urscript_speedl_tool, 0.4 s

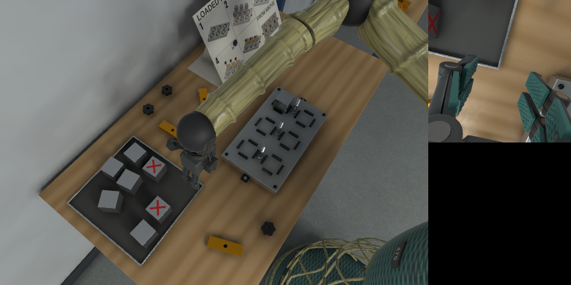R -22 776 315, 1 100 0, 62 -1 79, 64. Base. Camera 855, 2 88 47, 100 -2 0

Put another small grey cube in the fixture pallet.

speedl(in_tool([0.029, -0.264, 0.003, 0.01, 0.00, 0.02]), a=5)
rq_move(110)
set_base([0.000, 0.000, 0.000])
